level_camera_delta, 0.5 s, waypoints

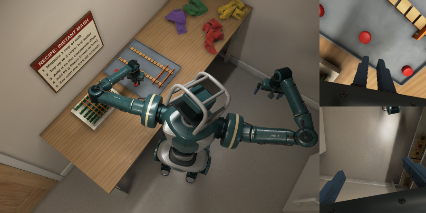R 547 1218 601, 0 100 0, -96 0 27, 110. L -203 1485 837, 0 100 -1, 98 0 -22, 17. Base. Camera 2379, -3 91 40, 100 3 0

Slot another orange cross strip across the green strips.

R500500500 L665519617501546500500 B500500500
